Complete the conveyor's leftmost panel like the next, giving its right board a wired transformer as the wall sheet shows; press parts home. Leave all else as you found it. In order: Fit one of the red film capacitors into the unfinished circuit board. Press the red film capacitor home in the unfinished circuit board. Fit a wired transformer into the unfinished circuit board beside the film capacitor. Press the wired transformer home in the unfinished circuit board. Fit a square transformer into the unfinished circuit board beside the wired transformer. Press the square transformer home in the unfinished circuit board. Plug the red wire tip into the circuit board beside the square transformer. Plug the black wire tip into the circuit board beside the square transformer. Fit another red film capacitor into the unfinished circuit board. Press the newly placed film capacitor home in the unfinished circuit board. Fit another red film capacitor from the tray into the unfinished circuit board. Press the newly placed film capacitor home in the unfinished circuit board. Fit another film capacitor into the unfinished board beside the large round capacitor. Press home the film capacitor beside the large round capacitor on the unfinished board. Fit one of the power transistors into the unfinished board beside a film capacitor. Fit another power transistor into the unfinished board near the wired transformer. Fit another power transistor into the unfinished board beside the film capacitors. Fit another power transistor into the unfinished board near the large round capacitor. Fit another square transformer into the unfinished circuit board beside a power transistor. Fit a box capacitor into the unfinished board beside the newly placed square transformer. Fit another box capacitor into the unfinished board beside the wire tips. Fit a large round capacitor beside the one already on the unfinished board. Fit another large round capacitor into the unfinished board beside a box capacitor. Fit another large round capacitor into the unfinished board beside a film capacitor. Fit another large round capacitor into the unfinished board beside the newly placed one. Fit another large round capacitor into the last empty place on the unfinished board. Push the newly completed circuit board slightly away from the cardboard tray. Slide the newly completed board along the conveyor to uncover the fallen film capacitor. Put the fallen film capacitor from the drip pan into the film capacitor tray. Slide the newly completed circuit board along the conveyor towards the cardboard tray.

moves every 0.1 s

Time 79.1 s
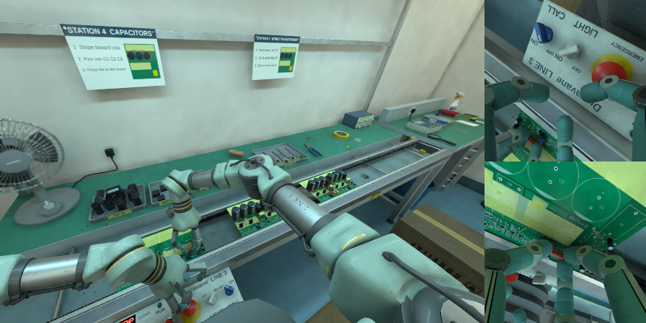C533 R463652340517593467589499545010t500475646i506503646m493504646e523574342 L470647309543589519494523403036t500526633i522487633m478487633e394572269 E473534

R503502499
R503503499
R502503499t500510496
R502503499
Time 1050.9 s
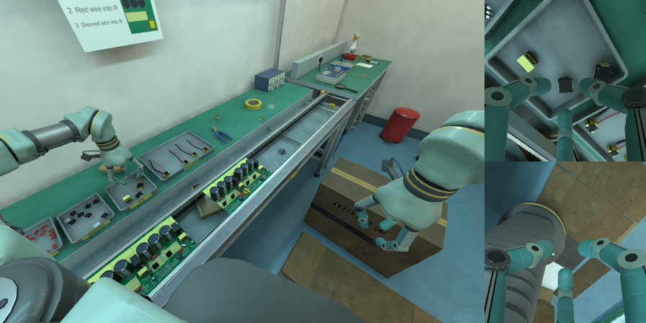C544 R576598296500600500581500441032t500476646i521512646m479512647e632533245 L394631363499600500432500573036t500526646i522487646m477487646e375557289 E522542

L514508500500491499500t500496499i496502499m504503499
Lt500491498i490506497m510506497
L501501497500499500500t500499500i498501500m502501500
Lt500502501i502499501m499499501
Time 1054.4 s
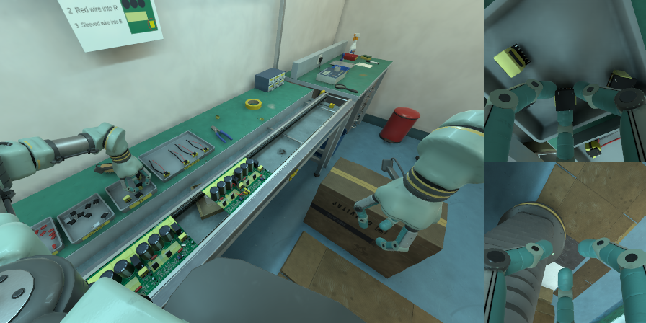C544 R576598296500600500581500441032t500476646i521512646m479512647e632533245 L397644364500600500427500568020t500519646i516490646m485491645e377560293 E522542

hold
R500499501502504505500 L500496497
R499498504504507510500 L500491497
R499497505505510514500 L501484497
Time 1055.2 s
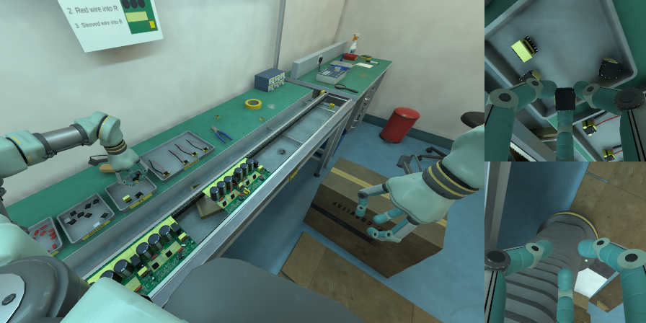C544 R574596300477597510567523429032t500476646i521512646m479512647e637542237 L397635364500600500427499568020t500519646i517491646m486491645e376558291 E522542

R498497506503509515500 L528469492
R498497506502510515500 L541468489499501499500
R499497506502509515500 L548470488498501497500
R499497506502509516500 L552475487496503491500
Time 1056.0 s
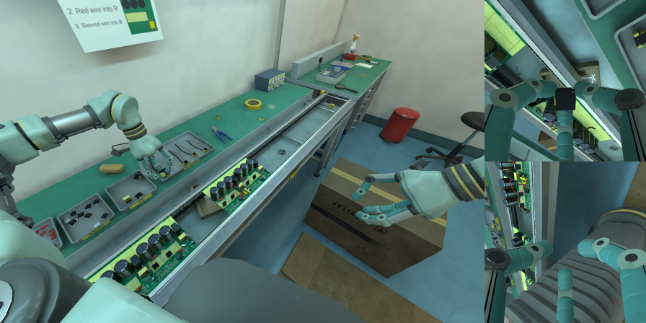C544 R572593307445581523535546419032t500476646i521512646m479512647e641554227 L430617357521597492434521572020t500519646i517491646m486492645e379555296 E522542

R498498506500507517500 L555485486494505480500
R499498506500507517500 L555485486494505479500
R498498506500507517500 L555485486494505479500
R498498506499507517500 L555485487495504479500
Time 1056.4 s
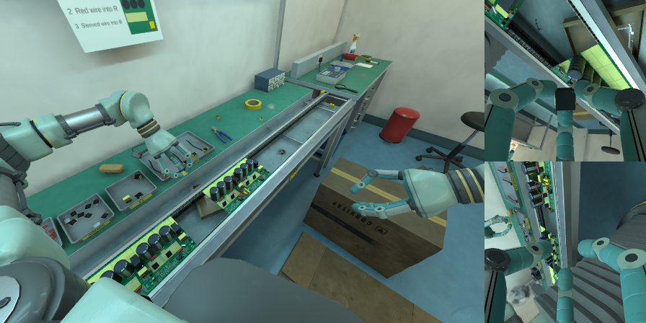C544 R570591311430566529514552416032t500476646i521512646m479512647e642561224 L454610352547586481449544574020t500519646i517491646m486492645e382556300 E522542

R498498506499506517500 L555486487495504479500i492509495m504503498
R498498507498506517500 L555486487495504479500
R498497507498505517500 L555486486496504479500
R498498507498505517500 L556485486496503479500e531515529
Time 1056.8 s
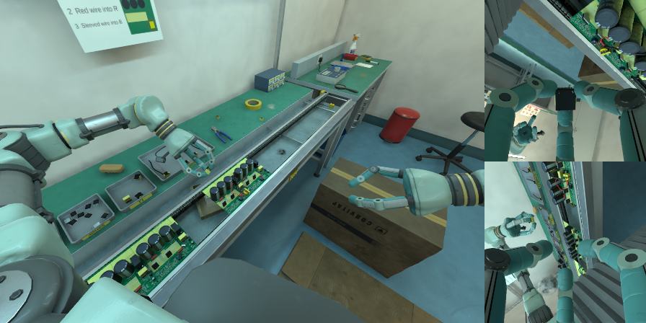C544 R569590314421552532499551414032t500476646i521512646m479512647e642567223 L472605349565572474465558573020t500519646i517491646m486492645e386560305 E522542

R498498506498505517500 L555486486496503479500
R498498506498504518500 L555486486497503479500
R498497506498504518500 L555486486497503479500
R497498507497503518500 L556486486497502479500
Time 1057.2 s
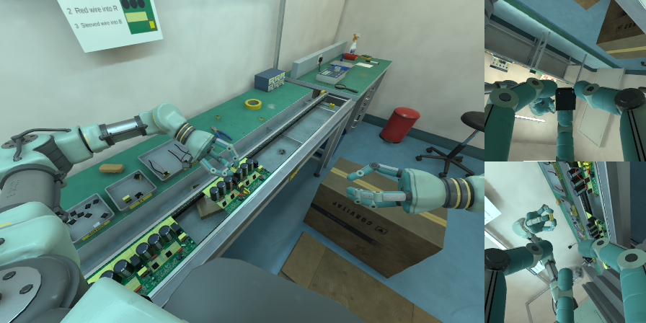C544 R568588318412533536481545413032t500476646i521512646m479512647e640574223 L496598344582548468487570571020t500519646i517491646m486492645e392565310 E522542

R497498507497503517500 L556486487497502479500
R497498507497502518500 L556486486497501479500i491509495m503503499
R498498506497502518500 L556487486497501479500
R497498506497502518500 L557487485497501479500
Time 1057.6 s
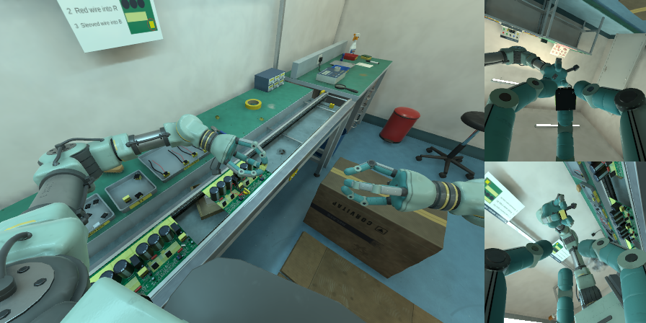C544 R567586321408514537470535411032t500476646i521512646m479512647e638582224 L517592340591523464508573568020t500519646i517491646m485491646e402574315 E522542

R496498506497502517500 L557487485498501480500
R490498508498501514500 L557488484498500482500
R484499509498500510500 L555491483498500486500
R481499508 L546495484499500491500
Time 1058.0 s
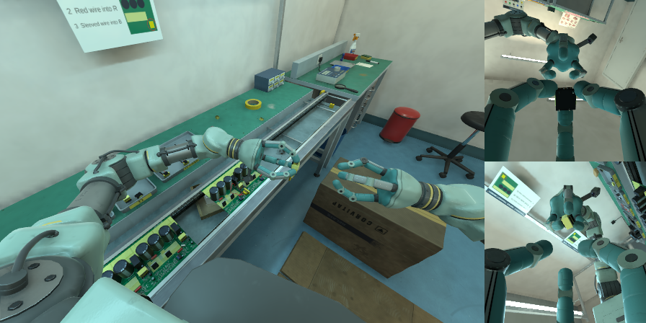C544 R562585325407500537464527411032t500476646i521512646m479512647e634589227 L537587335593501463525571565020t500519646i517492646m485492646e416587320 E522542

R483500505 L535498486
R490500501 L520499490
hold
hold
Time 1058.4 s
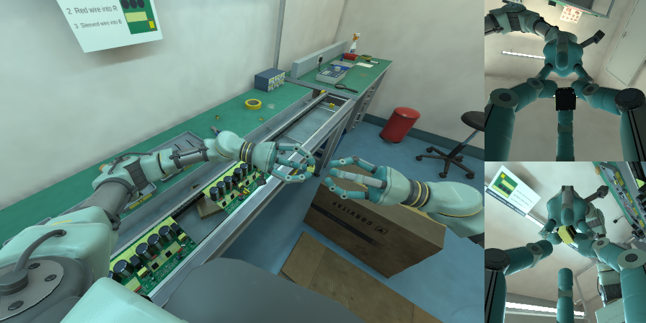C544 R558585326407500537464526411032t500476646i521512646m479512647e633590230 L544586332593499463527571565020t500519646i517492646m485492646e423590321 E522542

hold
R501501498
Lt501491496m502503499
hold
R500501497 L502501497
R499501497
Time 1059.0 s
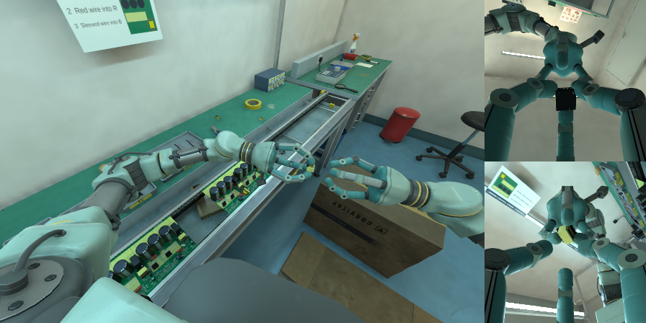C544 R558585326407500537464526411032t500476646i521512646m479512647e633590230 L544586332593499463526571566021t500519646i517491646m485492646e423589321 E522542

hold
L501501497
hold
hold
B498500503
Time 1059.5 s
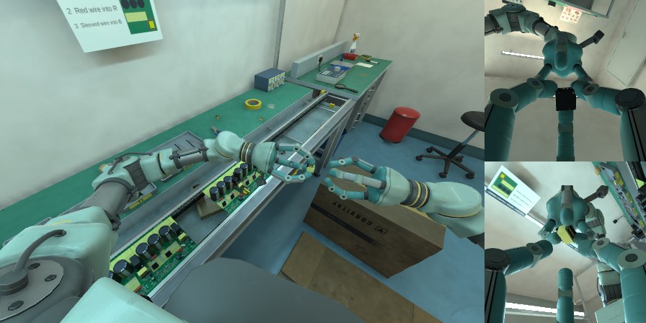C544 R558585326407500537464526411032t500476646i521512646m479512647e633590230 L544586332593499463527571566021t500519646i517491646m485492646e423590321 E522542

B493499512
B485497525
B476496538
B469495550
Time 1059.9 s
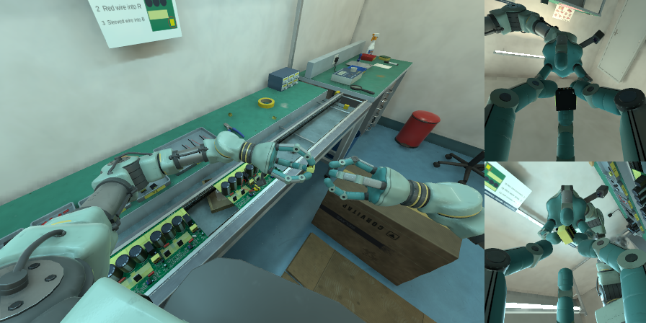C544 R558585325407500537464526410032t500476646i521512646m479512647e633590228 L544586332593499463527571566021t500519646i517491646m485492646e425590324 E522542

B462493560
B457490568
B452488572
L506506507499499501500 B447486577
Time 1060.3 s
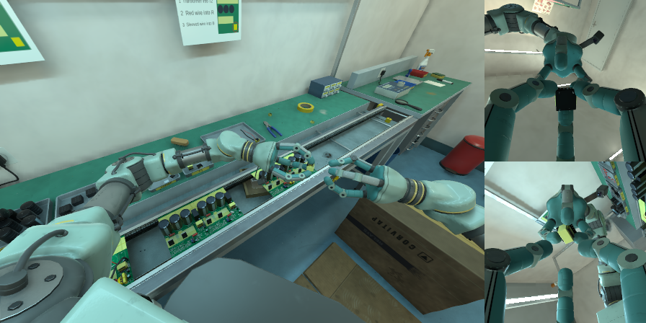C542 R562584332407501537465528411032t500476646i521512646m479512647e642592241 L548585338593499463528569567021t500519646i517491646m485492646e438591336 E522542

B443483582
L521510512 B445482579
B452486569
Lt500494497i495506497m500501499 B460489565
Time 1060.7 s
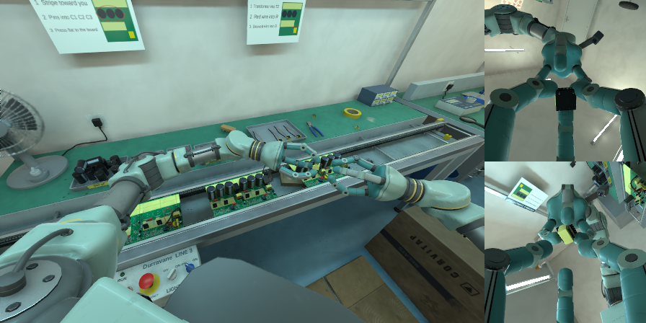C541 R566586337407498538463527411032t500476646i521512646m479512647e637594248 L552587343593501463526570566021t500519646i516491646m485492646e441592341 E522542

B467493560
B473496551
Lt500492497 B480499538
B487499525
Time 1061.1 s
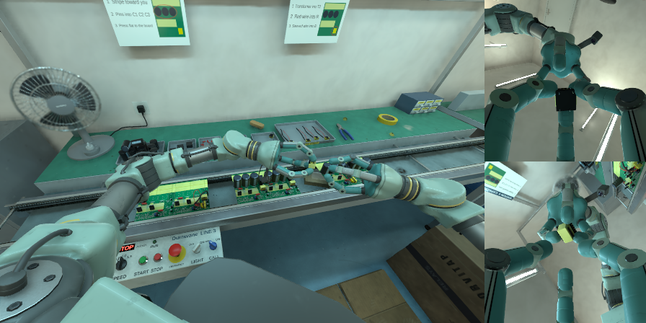C542 R565585337407500538464527411032t500476646i521512646m479512647e638594248 L551587344593500464526571566021t500519646i516491646m484492645e441592337 E522542

B494500513
B498502509
R505504505 B500508516
B499515530
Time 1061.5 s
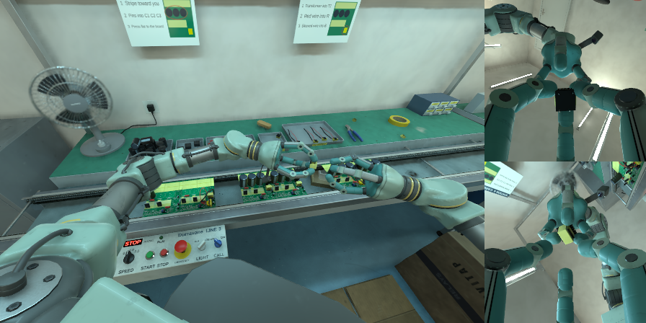C542 R564586337407499538463526411032t500476646i521512646m479512647e635594246 L550588344593501464525571566021t500519646i516491646m484492645e438592336 E522542

B498523544
B497529556
B497533565
Li494507497m502501500 B497536571
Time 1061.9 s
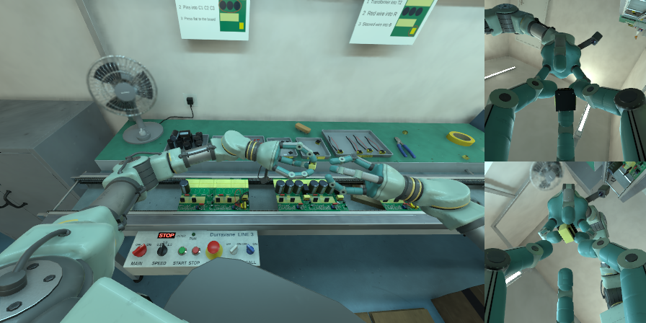C543 R565585332407501537464526410032t500476646i521512646m479512647e644592233 L551588339593498464526571565021t500519646i516491646m484492645e445590327 E522542

R515498487 B496539576
B495538577
R507500490501500501500 B495537575
B495535571
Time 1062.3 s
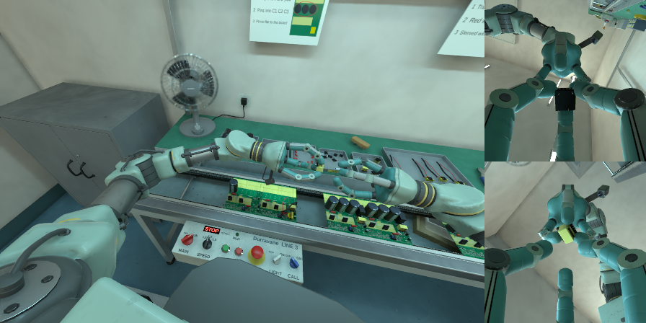C543 R568584330407499538463527411032t500476646i521512646m479512647e642592236 L554586336593500464526570566021t500519646i517491646m484491646e440589329 E522542

B497532563
B498527553
B499521541
B499514527
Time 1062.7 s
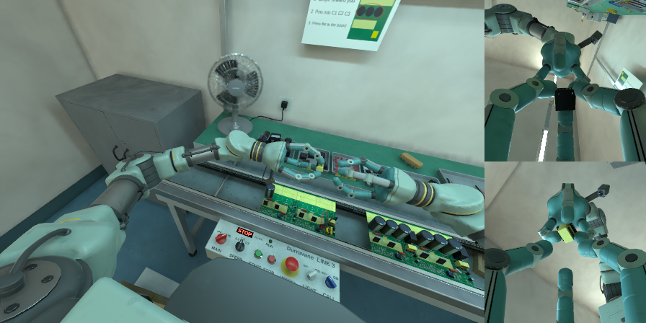C543 R569584330407500538464527411032t500476646i521512646m479512647e644592233 L554586337593499464526571566021t500519646i517491646m484491646e444589328 E522542

B500506513
hold
hold
hold
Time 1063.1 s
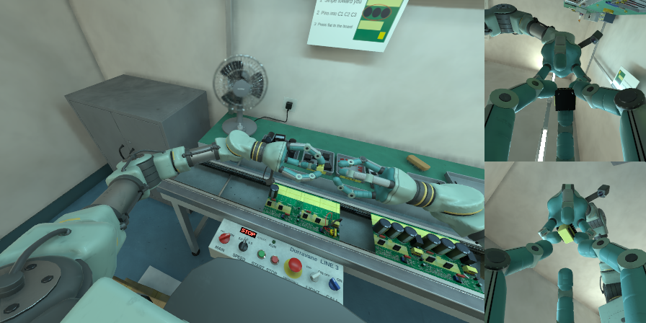C543 R568585330407499538463527411032t500476646i521512646m479512647e641592235 L554586337593500464526571566021t500519646i517491646m484491646e441589329 E522542

hold
hold
hold
hold
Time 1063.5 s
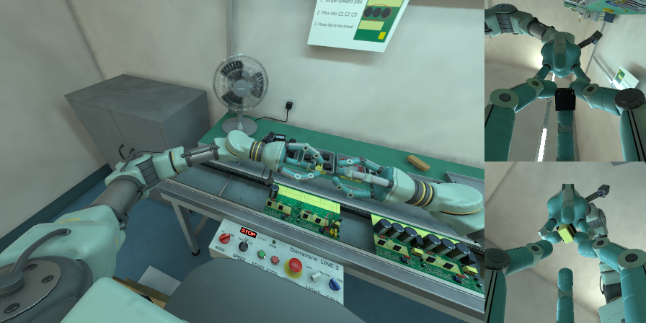C543 R568585330407500538464527411032t500476646i521512646m479512647e642592236 L554586337593499464526571566021t500519646i517491646m484491646e441590328 E522542

hold
hold
hold
hold
R495499502497500494500 L500499497500500500500
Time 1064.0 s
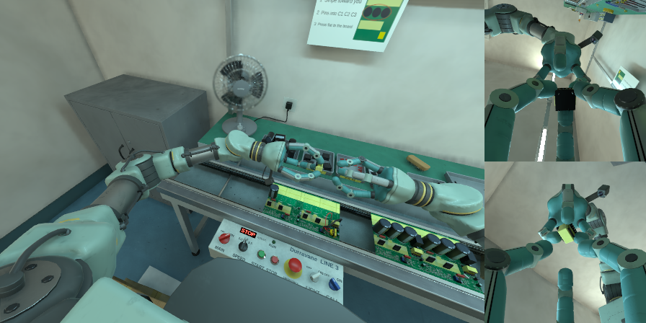C543 R568585330407499538463527411032t500476646i521512646m479512647e642592236 L554586337593500464526571566021t500519646i517491646m484491646e441590329 E522542

R488499506495501489500
R485498509494502486500
R485502509494502488500 L502501498
R488502507496501492500
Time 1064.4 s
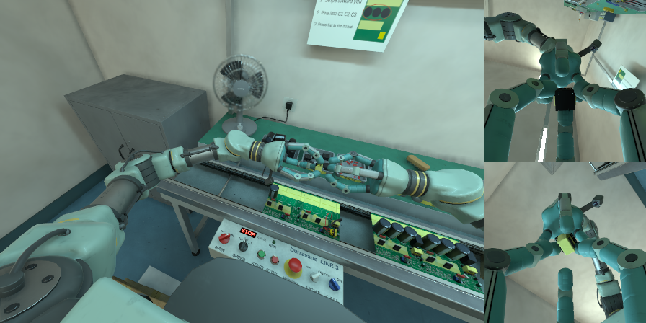C543 R562584333409515539466526410032t500476646i521512646m479512647e643584240 L553586337593499464526571566021t500519646i517491646m484491646e440590328 E522542

R489504505
R492504504
R494504503
R497503502
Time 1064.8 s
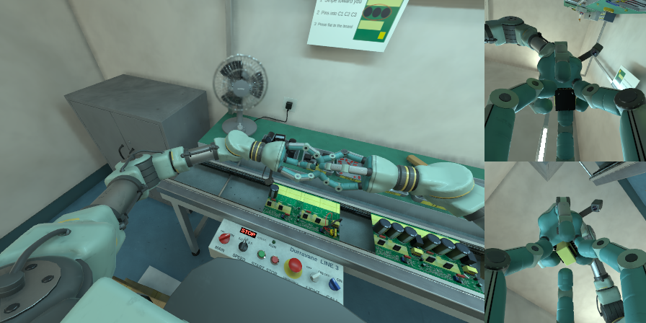C543 R558585335410519539467526409032t500476646i521512646m479512647e643582243 L553586337593499464526571566021t500519646i517491646m484491646e441590328 E522542

hold
hold
Rt500503500i497498500m504498500
Rt500504500i496498500m504497500
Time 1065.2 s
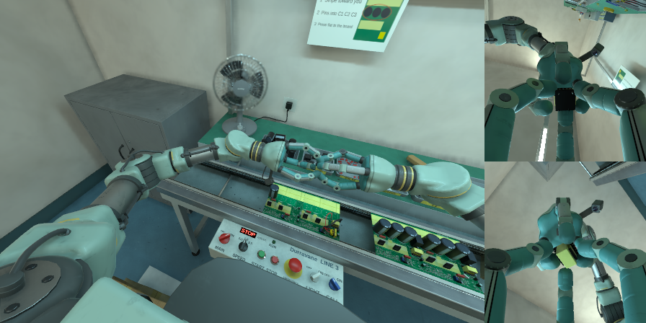C543 R557585335410519539467526409030t500477646i520512646m481512647e642582243 L553586337593499464526571566021t500519646i517491646m484491646e441590328 E522542

Rm505497499
Rt500504500i496498500m505497499
Rt500504500i496498500m505497500
Rt500504500i496498500
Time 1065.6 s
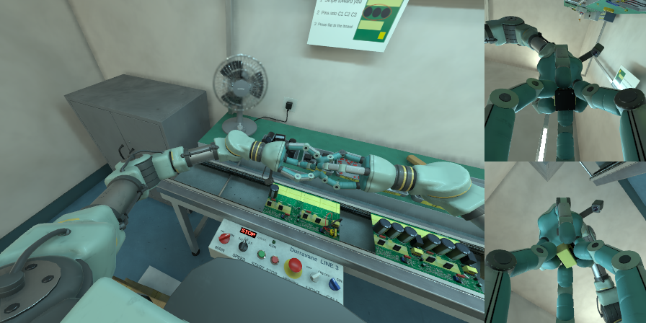C543 R558585335410519539466526409021t500481647i516510647m485509647e642582243 L553586337593499464526571566021t500519646i517491646m484491646e441590328 E522542

Rt500501500i499499500m501500500
Rt500505498i493496497m507496496
Rt500510495i487492493m513492492
Rt500513493i484490490m516490489
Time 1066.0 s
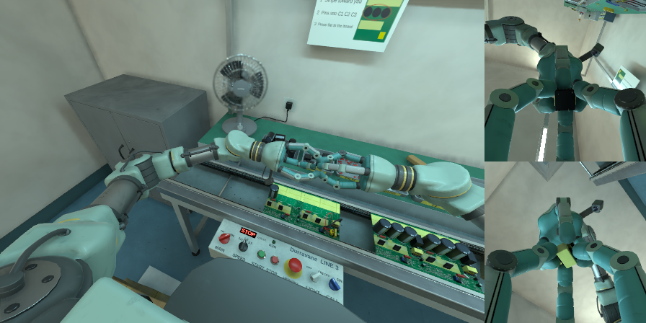C543 R558585335410519539467526409019t500482646i515509646m486508646e642582243 L553586337593499464526571566021t500519646i517491646m484491646e441590328 E522542

Rt500510495i487492492m513492492
Rt500508496i490494494m510494494
hold
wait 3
R504503500
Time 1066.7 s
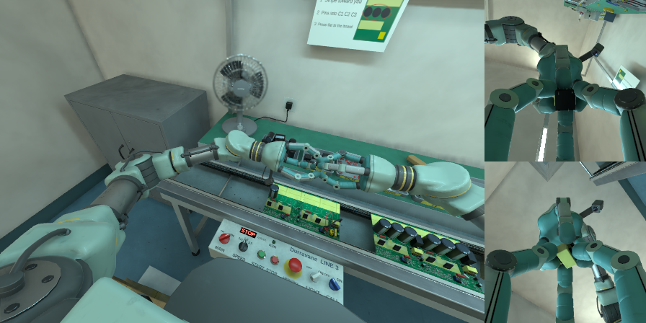C543 R557585335410519539467526409019t500482646i515509646m486508646e642582243 L553586337593499464526571566021t500519646i517491646m484491646e441590328 E522542

hold
hold
Rt500509496i488494494m513493494 Li492508496m503501499
Rt500510495i487493493m514492492 Lt501492496i492509494m504502498
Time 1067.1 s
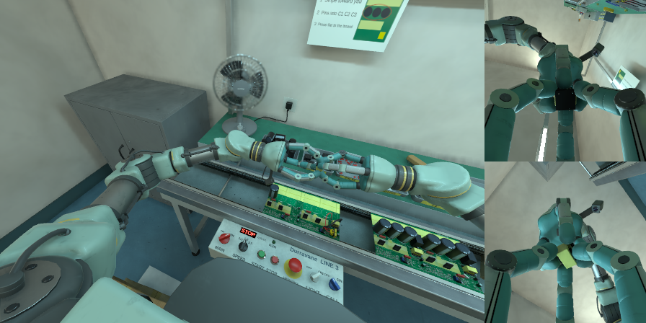C543 R558585335410519539467526409019t500482646i515509646m485508646e642582243 L554586337593499464526571566021t500519646i516491646m484491646e441590328 E522542

Rt500512494i485491492m516492491 Lt501491496i491509494m505502497
Rt500512495i486491492 Lt500493497i493507496m504502498
Rt500511495 Lt500498499i498502499m501500500
Lt500501500i501499500m499499500
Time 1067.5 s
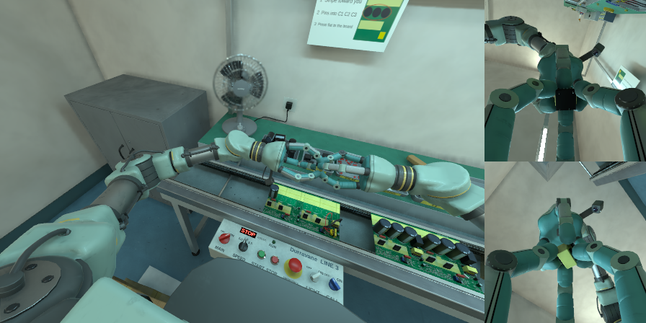C543 R558585336410519539467526409018t500483646i515509646m486508646e642583243 L554586337593499464526571566021t500519646i516491646m485492646e441590328 E522542

Lt500502500i502499500m498499500
Rt500507497i490494495m511494495 Lt500502500i502499500m497498500
Li502499500
hold
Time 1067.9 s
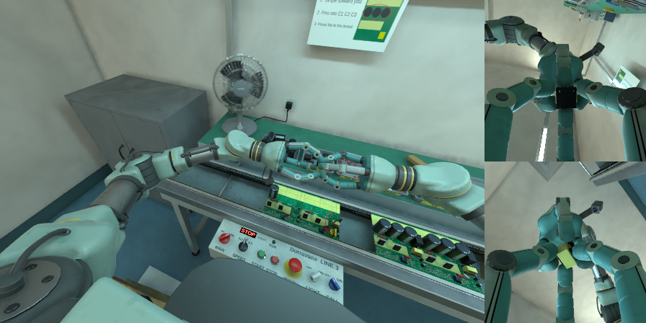C543 R558585336410519539466526409019t500482646i515509646m486508646e642582243 L553586337593499464526570566027t500522646i519489646m482490646e441590328 E522542

L499501500
L495501501t500504500i504498500m496498500
L490501503t500510500i509495500m490494500
L487502503
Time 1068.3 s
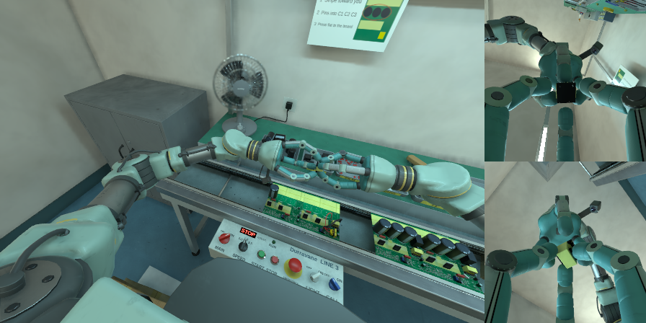C543 R558585336410519539466526409019t500482646i515509646m486508646e642582243 L551586338593499464526571566039t500528646i524487646m476487646e439589328 E522542

L485501504
L485501505i503498500
L487501504t500501500
L491502503
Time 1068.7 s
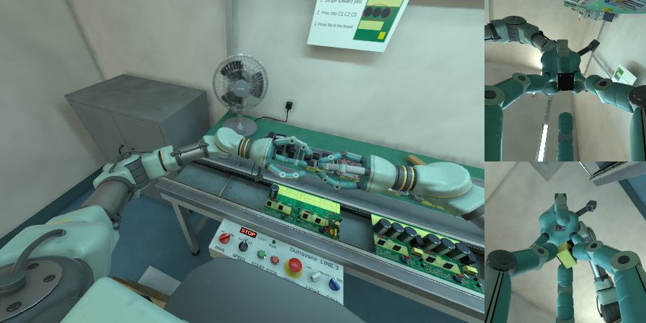C543 R558585335410519539467526409019t500482646i515509646m486508646e642582243 L545586340593499464526571566049t500532646i528484646m472484646e434589327 E522542

L496501500
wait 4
L502502498
L503502498
hold
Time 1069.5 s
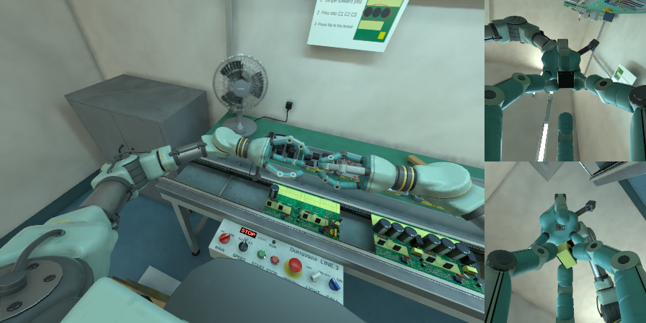C543 R558585335410519539466526409019t500482646i515509646m486508646e642582243 L544586341593499464526571566050t500533646i529484646m471484646e433589327 E522542

hold
hold
R502510501489502495500t500509496i488493494m513493493 L498508499497498505500t500496500i497501500m503501500
R501518503479505491500t500512495i485491492m516491491 L494515500493495510500t500495500i496502500m504502500
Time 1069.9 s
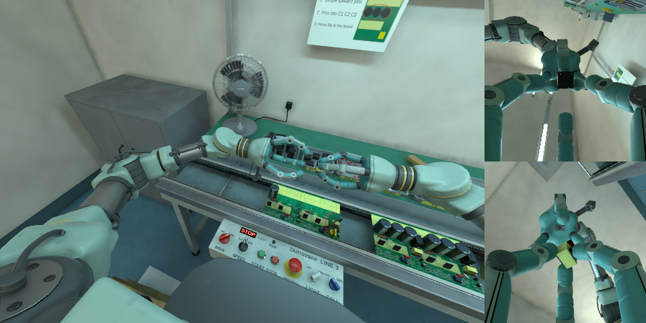C543 R558586336410521538466523409019t500482646i515509646m486508646e643581244 L544587341593500464525572565049t500532646i528484646m472484646e433589327 E522542

R500522504472508487500t500512494m516491490 L491520501490493513500
R500524504471510486500 L490520502489493513500t500496500i496502500m504502500
R500523504472511485500t500513494i483490491m517490490 L491520502490493512500t500498500i498501500m502501500
R501524504473513485500t500512494i484491491m515491491 L492520502490493512500t500492498i490506497m510506497
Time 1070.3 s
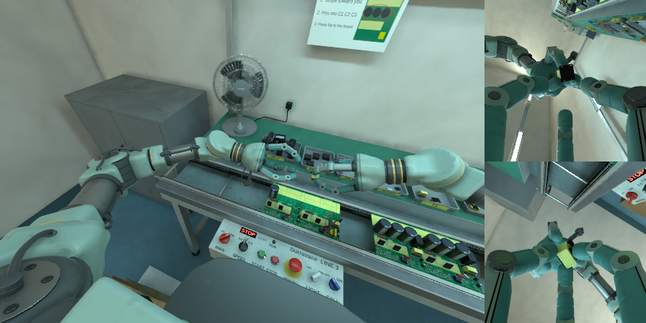C543 R557595337421549535458497410018t500482646i515509646m486508646e643566250 L540594342595510472508582556039t500527646i524486646m476486646e427585325 E522542

R500523504474514485500t500514493i482490489m517490489 L492520501490492512500t500497499i497502499m503502499
R500524505474516485500t500512494i484491491m515491491 L492520502489491512500t500491497i489507496m511507496
R499523505475517484500 L492520501489491512500t500503501i503498502m497498502
R499523505477519484500 L493521501489491512500
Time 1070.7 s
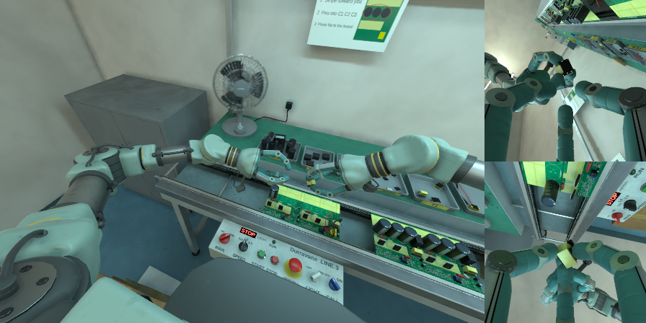C543 R557604339439574529439479424018t500482646i515508646m486508646e638551259 L536602344596520480490589544022t500520644i516491644m484491644e422580325 E522542

R499523504478520483500 L496523499490492512500t500506502
R499524504479521483500 L500525498490493513500
R499524504481521482500 L504527496489494513500
R499524505483522482500 L506528496489493513500
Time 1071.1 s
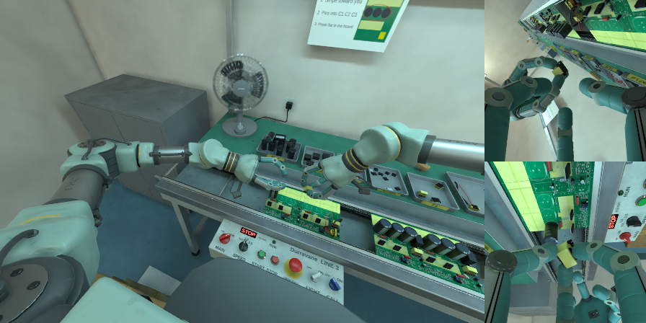C543 R557613340463591519417478448018t500482646i515508646m486508646e626540271 L534610344594532485473591531035t500526646i522487647m478487647e422575326 E522542

R498524504484523481500 L507530495489493513500
R498525503486523481500 L508530495489493513500m499500500
R498528503489521481500 L508529495489492512500
R499534502491518484500 L508529494489491512500
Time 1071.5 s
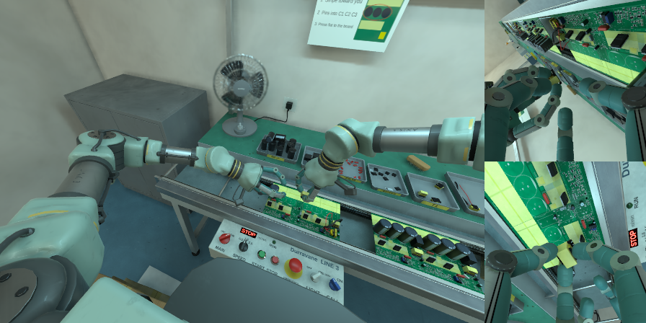C543 R557622342491599508403493477018t500482646i515508646m486508646e609535283 L536622344589544488458590514035t500526646i522487647m478487647e427571329 E522542

R500541501495511490500 L508529493490491512500
R502545499498505495500 L509528493490492512500
R503539498e462525520 L509523493492493510500
R502528498 L508517493494494508500
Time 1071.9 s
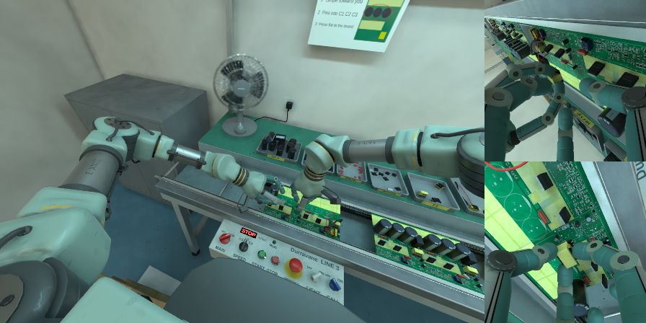C543 R557637342500600503401501487018t500482646i515508646m486508646e601543289 L537632343583554491445584498035t500526646i522487647m477487647e435564333 E522542

R502515499 L505510493497496505500
hold
R502502498500500500500
hold
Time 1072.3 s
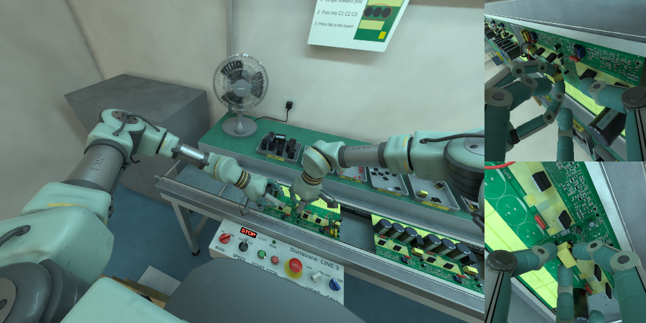C543 R557640343501600504401501487018t500482646i515508646m486508646e600544289 L537635343581558492442581494035t500526646i522487647m477487647e438561334 E522542

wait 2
R502501498
L505499494
R501500497
hold
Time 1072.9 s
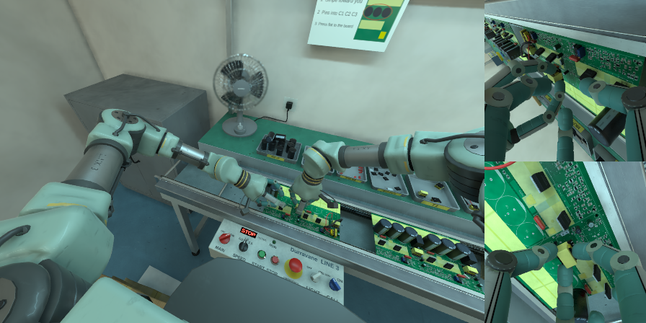C543 R556640342500600503401501487018t500482646i515508646m486508646e600544289 L537635343581558492442581494035t500526646i522487647m477487647e438561334 E522542

L505499494
hold
hold
R502504499
R502507499499500499500
